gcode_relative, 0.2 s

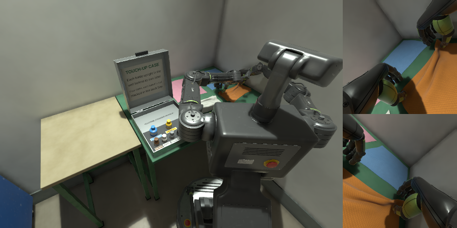R 732 -175 831, 16 5 -99, 82 55 17, 29, tips 15 25 124, 21 69 125, 4 69 125, -12 69 122, -28 71 109. L 627 -28 829, 16 4 -99, -95 -27 -16, 28, tips 15 -25 124, 21 -69 125, 4 -69 125, -12 -69 121, -28 -71 109. Base. Camera -380 262 1497, 73 5 -68, 7 -100 -1

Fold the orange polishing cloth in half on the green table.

T1 G91 G1 X2.8 Y1.7 Z1.6 A0.8 B-1.9 C0.0 S37.1
T1 M100 (thumb) 0.0 -3.3 0.1
T1 M100 (index) 0.0 2.1 0.0
T1 M100 (middle) 0.0 2.1 0.1
T1 M100 (ring) 0.0 2.3 0.0
T1 M100 (little) 0.0 3.5 0.0
T2 G91 G1 X2.5 Y0.3 Z0.8 A0.5 B-1.7 C0.0 S37.5
T2 M100 (thumb) 0.3 3.0 -0.1
T2 M100 (index) 0.0 -3.1 0.1
T2 M100 (middle) 0.0 -3.0 0.0
T2 M100 (ring) 0.0 -2.0 0.0
T2 M100 (little) 0.0 -2.9 0.0
